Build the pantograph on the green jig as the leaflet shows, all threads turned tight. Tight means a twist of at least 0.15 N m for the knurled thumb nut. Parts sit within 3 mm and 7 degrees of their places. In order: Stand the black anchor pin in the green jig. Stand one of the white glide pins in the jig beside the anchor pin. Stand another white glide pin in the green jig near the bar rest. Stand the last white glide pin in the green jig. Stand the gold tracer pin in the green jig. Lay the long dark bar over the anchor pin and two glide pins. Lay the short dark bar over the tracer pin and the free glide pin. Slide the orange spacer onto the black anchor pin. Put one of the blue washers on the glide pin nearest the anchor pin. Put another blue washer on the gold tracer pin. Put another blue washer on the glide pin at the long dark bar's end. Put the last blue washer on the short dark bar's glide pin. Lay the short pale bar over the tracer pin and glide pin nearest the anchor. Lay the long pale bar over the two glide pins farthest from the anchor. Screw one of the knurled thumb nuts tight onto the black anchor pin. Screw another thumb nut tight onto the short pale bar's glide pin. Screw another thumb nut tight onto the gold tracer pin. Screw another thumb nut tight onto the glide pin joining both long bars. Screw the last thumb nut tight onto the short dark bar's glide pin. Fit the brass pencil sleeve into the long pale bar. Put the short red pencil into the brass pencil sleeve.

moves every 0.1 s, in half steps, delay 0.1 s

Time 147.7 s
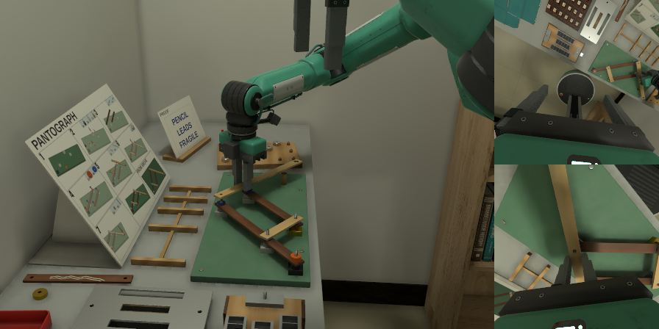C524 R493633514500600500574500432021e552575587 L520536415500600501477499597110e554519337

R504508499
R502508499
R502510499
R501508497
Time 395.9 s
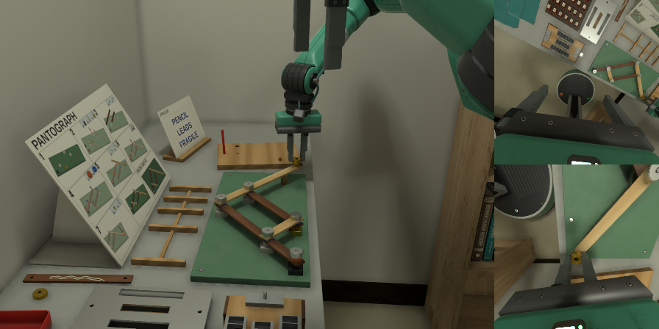C524 R527631550500600501401500489021e578532615 L520536416500600500477500597110e554519337

R509498501
R508500504
R504498507
R503498508
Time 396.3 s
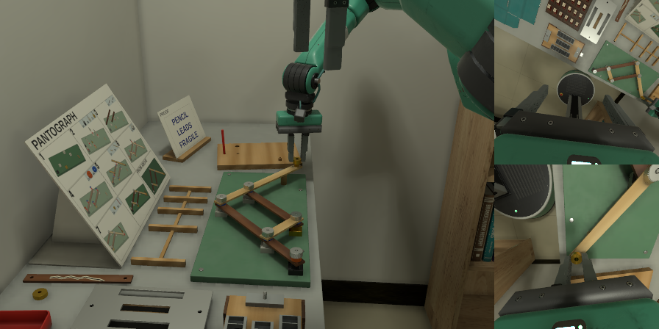C524 R527631551499600500401499488021e577530615 L520536415500600501477499597110e554519337

R497500505
R496500499
R496500495
R497500492
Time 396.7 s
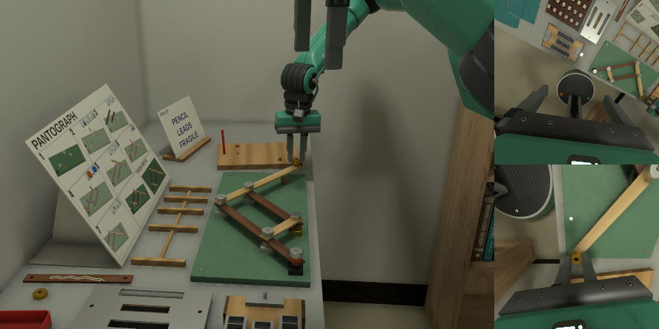C524 R527631551501600500401501488021e578531615 L520536415500600501477499597110e554519337

R501498489
R505498490
R508498493
R510496499
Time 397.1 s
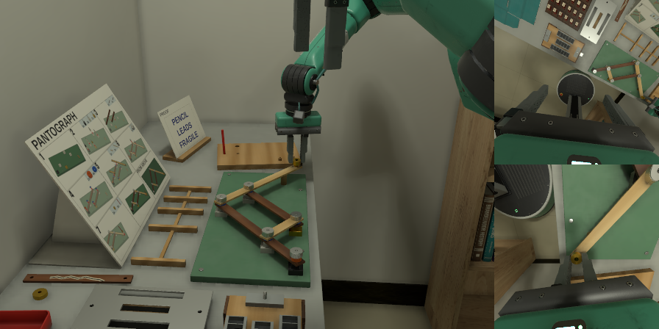C524 R527632550500600501401500489021e578534615 L520536415500600500477499597110e554519337

R511498502
R510498505
R506500504
R501500502
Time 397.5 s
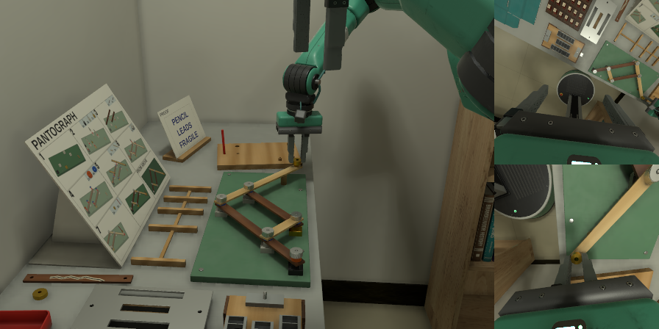C524 R527631551499600500401499488021e578530615 L520536415500600501477499597110e554519337

R500500500
hold
hold
hold
R502500499
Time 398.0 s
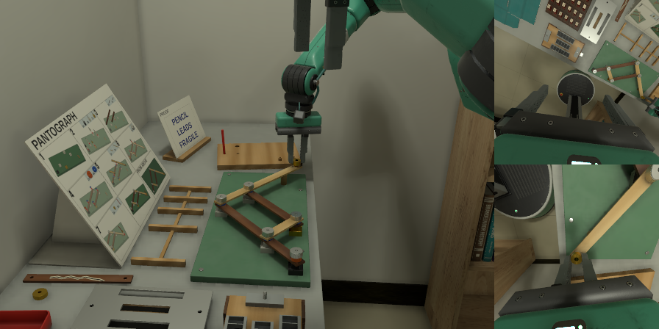C524 R527632551500600500401500489020e578532615 L520536415500600501477499597110e554519337

R502504499
R502506499
R502506499
hold
